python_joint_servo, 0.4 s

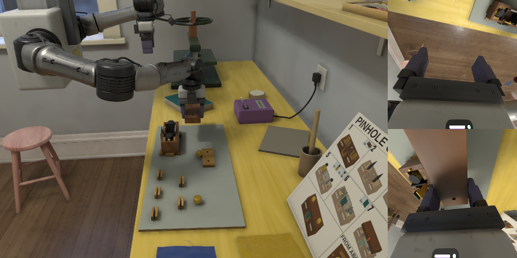R joints 85 42 -95 96 85 -82 -32, 553 -221 118, 1 0 -100, 100 -8 1, 57. L joints 100 17 -79 111 104 -99 97, 395 -10 321, 0 0 -100, 0 -100 0, 94. Torso joints 289. Base. Camera 507 -1302 607, 4 89 -46, 100 -6 -3
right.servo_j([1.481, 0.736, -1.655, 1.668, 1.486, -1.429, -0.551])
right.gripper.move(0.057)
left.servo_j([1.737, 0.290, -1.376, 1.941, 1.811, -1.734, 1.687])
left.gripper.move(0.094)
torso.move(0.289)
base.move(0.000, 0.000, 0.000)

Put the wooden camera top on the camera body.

right.servo_j([1.456, 0.977, -1.660, 1.941, 1.445, -1.427, -0.539])
right.gripper.move(0.047)
left.servo_j([1.737, 0.290, -1.377, 1.940, 1.810, -1.735, 1.686])
